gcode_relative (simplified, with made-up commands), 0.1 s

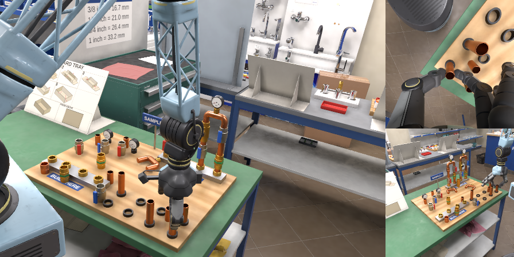R 524 -16 82, 0 0 -100, 59 81 0, 15, tips 0 -20 175, 30 118 162, 0 18 177, -30 119 162. Base. Camera -1 -558 718, 65 63 -42, 72 -69 9

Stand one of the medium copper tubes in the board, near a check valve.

G91 G1 X-0.3 Y0.3 Z9.4 A0.0 B0.0 C0.0 S0.3
M100 (index) 0.0 -2.4 1.9
M100 (ring) 0.0 -2.6 2.2
